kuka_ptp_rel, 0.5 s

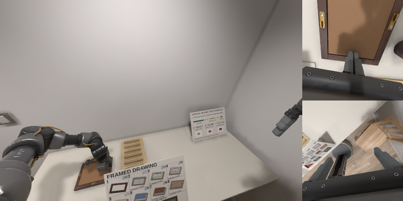R joints -25 141 38 108 -74 42 142, 451 -379 564, 0 0 -100, 0 -100 0, 110. L joints 60 55 -104 93 -52 -19 57, 403 416 33, 0 1 -100, 92 39 0, 2. Torso joints 904. Base. Head 14 32. Camera 136 22 821, 82 21 -53, 25 -97 0

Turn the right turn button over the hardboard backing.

R: PTP_REL {A1 0.20, A2 -0.16, A3 0.01, A4 0.25, A5 -0.05, A6 -0.03, A7 0.08}
L: PTP_REL {A1 -0.50, A2 0.28, A3 0.68, A4 0.49, A5 -0.18, A6 -0.47, A7 3.07}
L: GRIP(14.8)
